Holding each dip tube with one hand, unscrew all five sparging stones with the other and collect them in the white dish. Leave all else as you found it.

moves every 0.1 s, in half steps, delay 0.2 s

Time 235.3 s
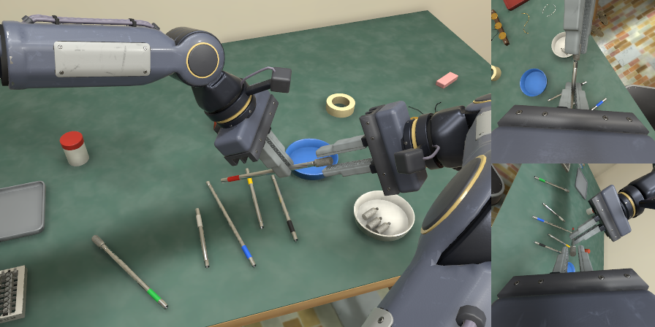C544 R526621375422553532479428567019e539556293 L514630380554584497472515405006e413559349

R499498497400568541500
R498498499403566540500
R496498498400568541500
R496500498399568540500
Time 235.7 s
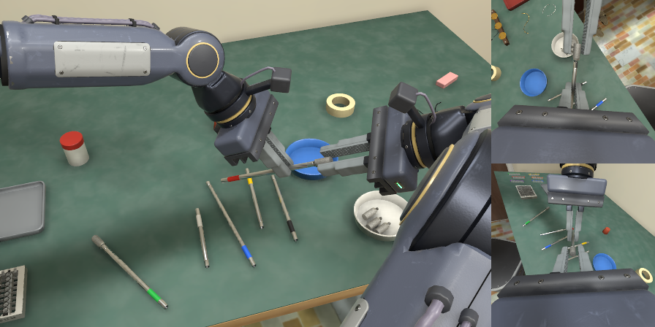C544 R526621375422553532532491594019e536555295 L514630380554584497472515405006e413559349

R496498498400566541500
R498498499403566540500
R499498497400568541500e482502516
R497498497399568540500
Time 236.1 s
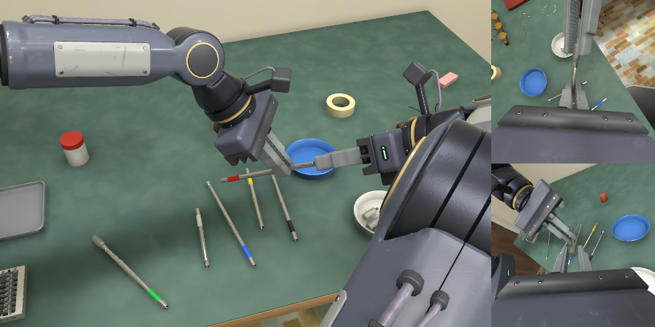C544 R525621375421553532561561551019e533555297 L514630380554584497472515405006e413559349

R496500498401566539500
R498500499407564537481
R498498499441540524500
hold
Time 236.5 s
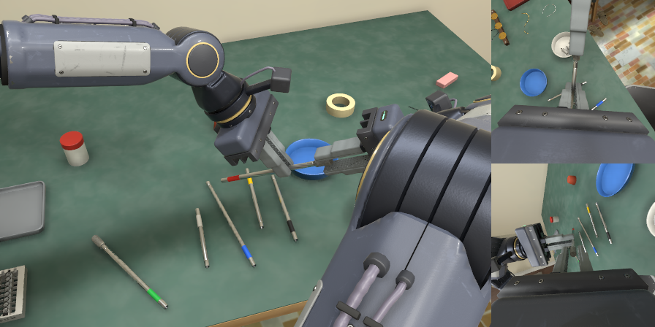C544 R525621375421553532544584469019e530555299 L514630380554584497472515405006e413559349

hold
hold
hold
hold
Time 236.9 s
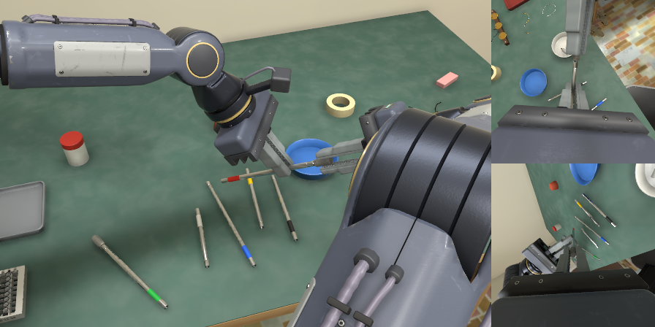C544 R525621375421553532533580449011e530555299 L514630380554584497472515405006e413559349

hold
R499498497538474484500
R499498497578448467500
R499498497600434459500
R499498497599434461500
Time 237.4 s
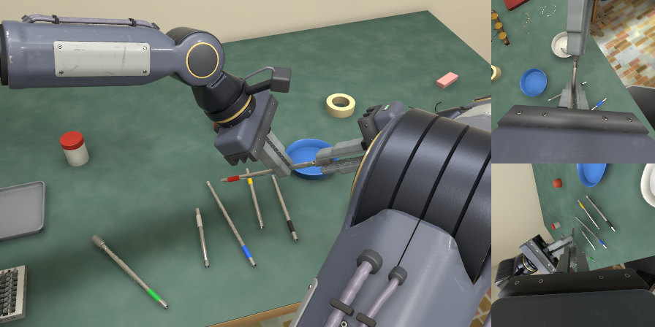C544 R525621375422553532549585479011e531554298 L514630380554584497472515405006e413559349

R501498498601432460500
R501498498600432459500e511508496
R501498498600432459500
R498498499601432460500
